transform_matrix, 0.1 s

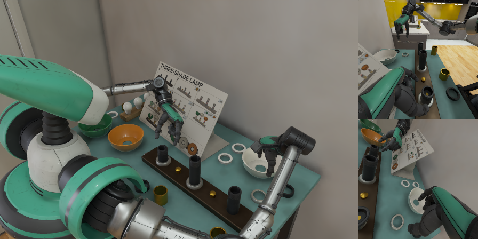R 541 -343 160, 4 6 -100, 60 80 7, 45, tips 15 6 124, 15 88 125, 7 44 74, -10 40 66, -21 39 59. L 443 19 117, -59 -16 -79, -26 97 0, 45, tips 15 -6 124, 15 -87 126, 6 -44 74, -10 -40 66, -21 -39 60. Base. Camera -140 -652 823, 57 59 -57, 71 -70 -1
right matrix: -0.797 0.602 0.041 0.541 0.603 0.795 0.060 -0.343 0.004 0.073 -0.997 0.160; gripper: 0.045; thumb: 0.015 0.006 0.124; index: 0.015 0.088 0.125; middle: 0.007 0.044 0.074; ring: -0.010 0.040 0.066; little: -0.021 0.039 0.059
left matrix: -0.766 -0.259 -0.589 0.443 -0.206 0.966 -0.156 0.019 0.609 0.002 -0.793 0.117; gripper: 0.045; thumb: 0.015 -0.006 0.124; index: 0.015 -0.087 0.126; middle: 0.006 -0.044 0.074; ring: -0.010 -0.040 0.066; little: -0.021 -0.039 0.060
base: 0.000 0.000 0.000

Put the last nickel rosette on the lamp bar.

right matrix: -0.834 0.551 0.017 0.542 0.551 0.834 0.031 -0.347 0.003 0.035 -0.999 0.105; ring: -0.010 0.041 0.066; little: -0.022 0.039 0.059
left matrix: -0.765 -0.258 -0.590 0.445 -0.206 0.966 -0.156 0.019 0.611 0.003 -0.792 0.122; thumb: 0.016 -0.006 0.124; index: 0.015 -0.088 0.126; little: -0.021 -0.040 0.059
